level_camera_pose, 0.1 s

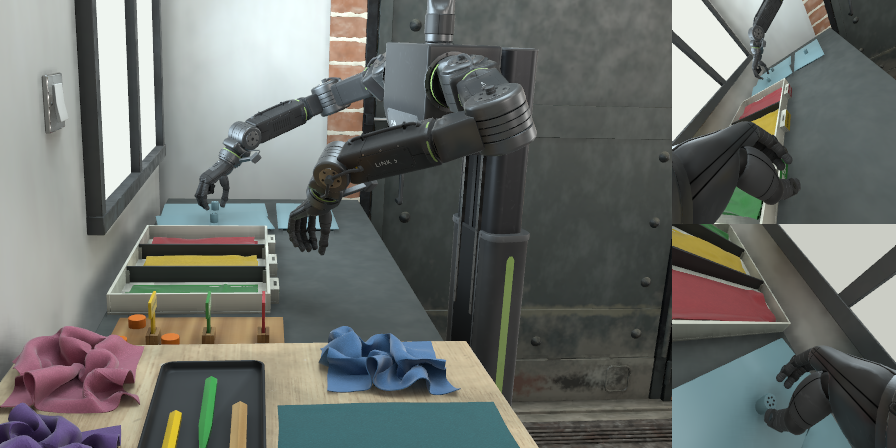R -309 437 1880, 0 100 3, -83 1 -56, 34, tips 12 16 104, 20 63 106, 5 63 105, -8 34 55, -18 33 50. L -24 389 1342, 7 100 5, 56 0 -83, 18, tips 13 -24 104, 17 -55 105, 4 -55 105, -11 -55 102, -23 -56 92. Base. Camera 501, 1 25 97, 100 -3 0
R423609720500600503417501444034t500500500i500500500m500500500r500500500l500500500 L494597586507600505556500417018t500500500i500500500m500500500r500500500l500500500 B500500500

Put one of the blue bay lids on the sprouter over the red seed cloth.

R423611721499600505419502441034i500499500 Li500499500r500501500
